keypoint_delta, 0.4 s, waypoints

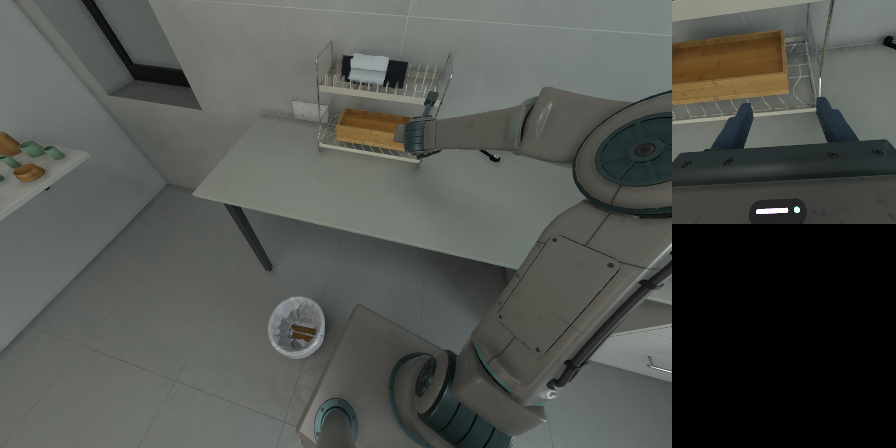R 238 415 629, 22 54 81, 96 2 -27, 70. Base. Head 29 55. Camera 1413, 0 82 58, 100 0 0

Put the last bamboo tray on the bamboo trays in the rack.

done
